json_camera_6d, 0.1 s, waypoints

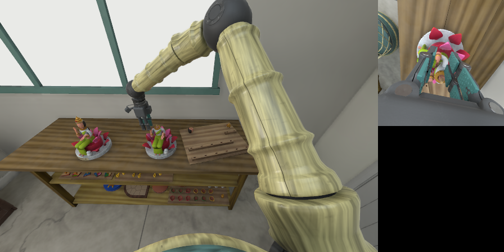R -249 -4 812, 4 76 65, 6 -66 75, 28. Base. Head -19 38. Camera 703, 0 -79 -61
{"arm": {"position": [-0.249, -0.004, 0.812], "rotation": [-0.997, -0.013, 0.070, 0.061, -0.656, 0.753], "gripper": 0.028}, "base": [0.000, 0.000, 0.000], "head": [-0.329, 0.660]}

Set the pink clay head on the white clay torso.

{"arm": {"position": [-0.199, -0.046, 0.817], "rotation": [-0.999, 0.037, -0.001, -0.024, -0.649, 0.761], "gripper": 0.061}, "base": [0.000, 0.000, 0.000], "head": [-0.320, 0.659]}
